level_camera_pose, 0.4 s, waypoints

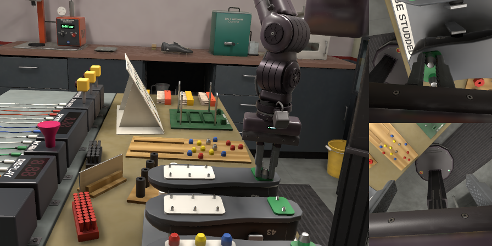R 226 -103 1371, 0 100 0, 58 0 81, 110. L 188 334 702, 0 100 0, -99 0 16, 17. Base. Camera 487, 2 32 95, 100 -5 0
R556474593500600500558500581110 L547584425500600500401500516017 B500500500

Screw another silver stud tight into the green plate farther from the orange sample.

L547583425500600500409500542032
